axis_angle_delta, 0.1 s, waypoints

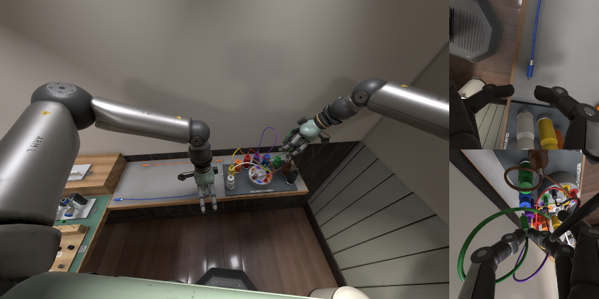R 639 -222 1050, 14 52 -84, -98 18 -5, 0, tips 0 -6 144, 23 55 150, 0 11 147, -23 49 150. L 469 114 914, 0 0 -100, 96 28 0, 25, tips 0 22 129, 23 -101 131, 0 -20 130, -23 -103 129. Base. Camera 137 6 1512, 69 6 -72, 8 -100 0

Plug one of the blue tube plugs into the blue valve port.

right position: 0.0 0.0 -3.1; rotation: 0.27 -0.18 -0.95 0.7; thumb: 0.0 1.9 -1.1; index: 0.0 0.1 0.0; middle: 0.0 -3.5 -2.0; ring: 0.0 0.1 0.0
left position: 0.1 -0.4 -2.0; rotation: 0.01 -0.09 -1.00 5.4; gripper: 2.5; thumb: 0.0 0.1 0.0; index: 0.0 -0.2 -0.2; middle: 0.0 0.0 0.0; ring: 0.0 0.0 0.0
base: 0.0 0.1 0.0
